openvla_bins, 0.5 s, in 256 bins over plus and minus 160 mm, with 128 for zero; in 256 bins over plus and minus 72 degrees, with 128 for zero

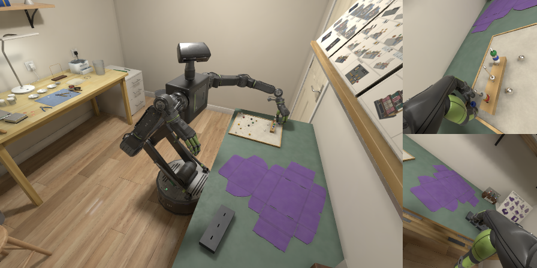R -67 55 894, -6 80 60, 89 32 -32, 96, tips 15 -12 123, 21 106 124, 4 106 125, -13 107 122, -28 104 102. L 607 -94 1528, -6 80 60, -46 -56 69, 21, tips 15 -29 124, 24 -65 125, 6 -65 125, -10 -40 66, -22 -39 59. Base. Camera 835, 6 -80 -60

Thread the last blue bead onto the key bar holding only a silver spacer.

128 128 128 128 128 128 255 128 128 128 128 128 128 128 128 128 128 128 128 128 128 128 128 128 128 128 128 128 5 127 120 128 128 136 128 128 136 128 128 128 128 128 128 128 128 128 128
